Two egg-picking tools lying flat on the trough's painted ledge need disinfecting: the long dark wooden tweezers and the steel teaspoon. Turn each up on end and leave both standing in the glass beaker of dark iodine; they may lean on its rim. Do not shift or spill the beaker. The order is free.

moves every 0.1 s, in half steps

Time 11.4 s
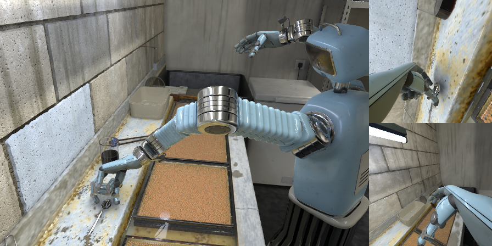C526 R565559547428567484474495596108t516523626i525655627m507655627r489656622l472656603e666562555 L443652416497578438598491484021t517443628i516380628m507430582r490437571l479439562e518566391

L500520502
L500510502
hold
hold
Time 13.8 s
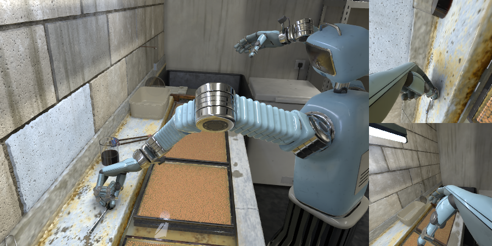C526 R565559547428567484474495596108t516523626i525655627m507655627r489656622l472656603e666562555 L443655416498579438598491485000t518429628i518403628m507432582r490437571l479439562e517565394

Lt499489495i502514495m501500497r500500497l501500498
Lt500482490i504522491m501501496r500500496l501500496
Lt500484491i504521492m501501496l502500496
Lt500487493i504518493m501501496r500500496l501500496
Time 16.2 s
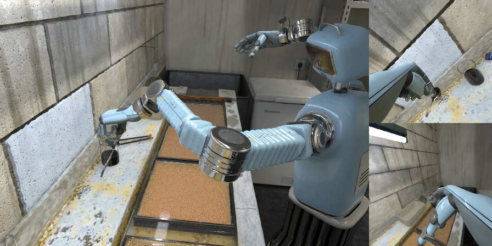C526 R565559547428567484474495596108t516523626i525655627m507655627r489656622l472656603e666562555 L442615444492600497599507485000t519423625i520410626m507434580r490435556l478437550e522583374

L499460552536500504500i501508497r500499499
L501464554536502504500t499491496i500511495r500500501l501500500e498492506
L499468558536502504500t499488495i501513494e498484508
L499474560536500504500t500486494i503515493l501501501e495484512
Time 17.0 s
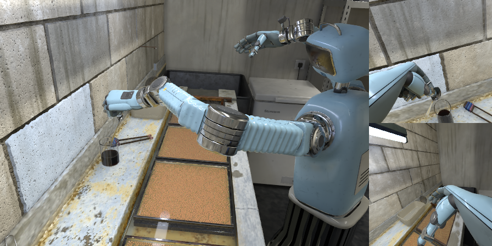C526 R565559547428567484474494596108t516523626i525655627m507655627r489656622l472656603e666562555 L441604472488588546598519491000t519423625i519411626m507434580r490435557l478438551e520572380

L499492560532500504500i504522490
L500496550526500501500
L500498538520500501500
L501498526512500503500
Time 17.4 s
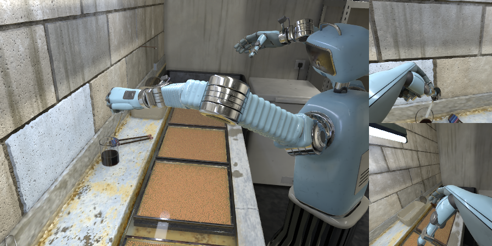C526 R565559547428567484474495596108t516523626i525655627m507655627r489656622l472656603e666562555 L440602485486576563598522495000t519423626i519411626m507433580r490435557l478438551e522559390

L501498512506500502500t500482492i504520491m501501495
Lt500486494i503516493r499500499l500499499
Lt500490496i502511496r499499498l500499498
Lt499493497i502509497r499499499l500499499
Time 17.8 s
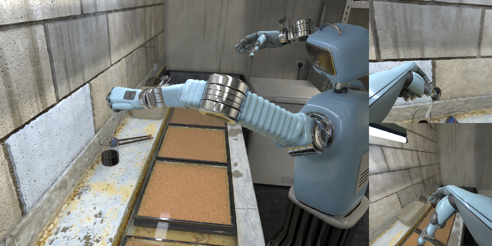C526 R565559547428567484474495596108t516523626i525655627m507655627r489656622l472656603e666562555 L440602486486575565597522496000t519423626i520410626m507433580r490435556l477437549e521559392

L500500500l501500500
L498504504496500500500r500500501
L496510510490500502500
L491522514484500503500
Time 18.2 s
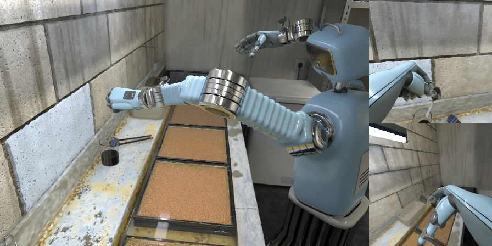C526 R565559547428567484474495596108t516523626i525655627m507655627r489656622l472656603e666562555 L439604487485578561597523495000t519423626i520410627m507433580r490435556l478437550e521557395

L489534515482500505500
L488548501
L489560485496498502500
L487564477t499490496i501512495r500500501l501501501
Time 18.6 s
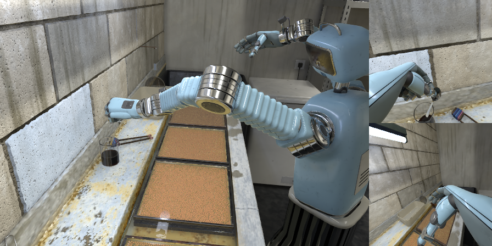C526 R565559547428567484474495596108t516523626i525655627m507655627r489656622l472656603e666562555 L437616486483582555597525493000t519423626i520410627m507433580r490435557l478437550e519557401

L489562479t500492497i501510496
L491554482t499492497
L493544486i502509496
L495532488
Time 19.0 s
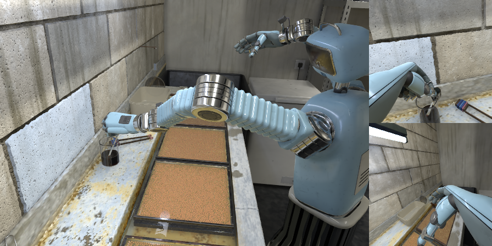C526 R565559547428567484474495596108t516523626i525655627m507655627r489656622l472656603e666562555 L435626483483582555597525493000t519424626i520410627m507433579r490435557l478438551e517562402

L496522492
L500512496
hold
Lt499490496i501512495
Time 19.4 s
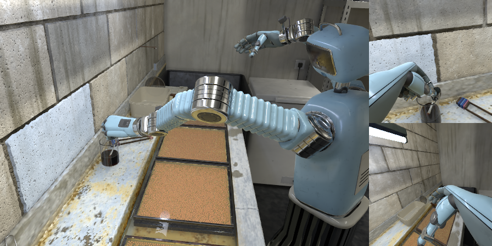C526 R565559547427567484474495596108t516523626i525655627m507655627r489656622l472656603e666562555 L434629482483582555597525494000t519423626i519410626m507433579r490435557l478438551e516563402

Lt499488495i502515493
Lt500490496i503512495m500501497
Lt500497499i501504499m500501499
Lt500501501i499499500m500501500
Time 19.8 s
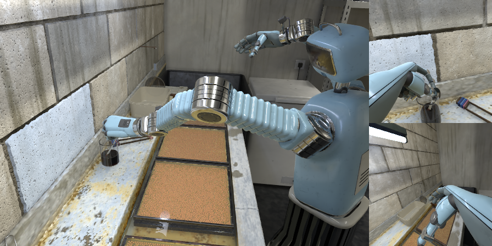C526 R565559547428567484474495596108t516523626i525655627m507655627r489656622l472656603e666562555 L434629482483582555597525494000t519423626i522409627m507433580r490435557l478438551e516563402

Lt500504500i495496500
Lt499509501i498495500m500500499
Lt498510500i497481500m500499500r500502506l501501505
Lt497512500i497481500r500501505l501501504
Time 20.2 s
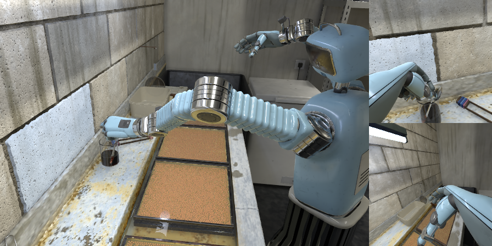C526 R565559547428567484474495596108t516523626i525655627m507655627r489656622l472656603e666562555 L434630482483582555597524494000t519430627i519402627m507433579r490435558l478438552e516564402

L500498500t498508501i498487500m500499502r500501509l501501508
Lt498503500i499497500l501500504
Lt499501500m500499501r500499505l501499504
L502498498t499501497r500500503l501500502
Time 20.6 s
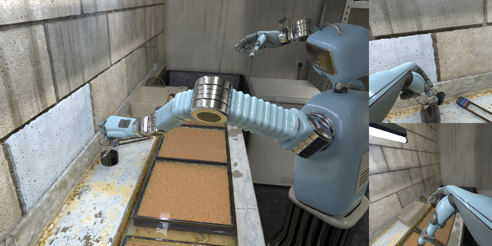C526 R565559547428567484474495596108t516523626i525655627m507655627r489656622l472656603e666562555 L434629482483582555597524493013t516439628i516389627m506430582r490436567l479439559e516563402

L502486494t500494495r500500503l501500502
L505468488t500495498l501500502
L515448477t499498499r500500502l501500502
L530438467t499501500r500501502
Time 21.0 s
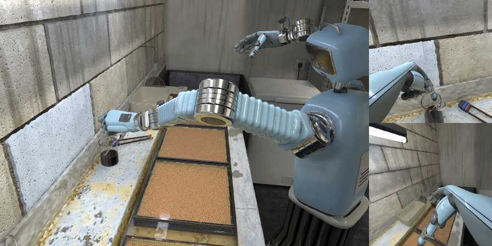C526 R565559547428567484474495596108t516523626i525655627m507655627r489656622l472656603e666562555 L436621478483582555597525494005t517432626i516389627m506430581r491436570l479439562e518563396

L556448463
L580466464
L586478468
L578480470
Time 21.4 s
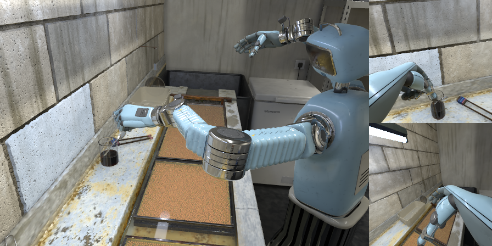C526 R565559547428567484473495596108t516523626i525655627m507655627r489656622l472656603e666562555 L453613470483582555597525494005t517432626i516389627m506430581r491437572l479439562e523582373

L557484477
L537490484
L516496491
hold
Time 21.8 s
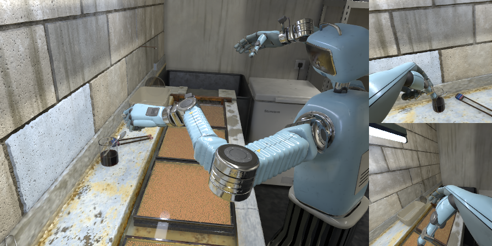C526 R565559547428567484474495596108t516523626i525655627m507655627r489656622l472656603e666562555 L460611467483582555597525494005t517432626i516389627m506430581r491437572l479439562e526590367

hold
hold
Le498520500
Le496544500
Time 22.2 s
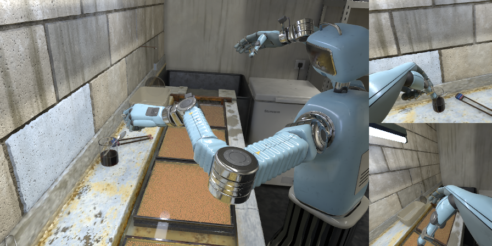C526 R565559547427567484474495596108t516523626i525655627m507655627r489656622l472656603e666562555 L460611467483582555597525494005t517432626i516389627m506430581r491437572l479439562e526592367

Le496558506
Le493568512
Le495574514
Le495576522
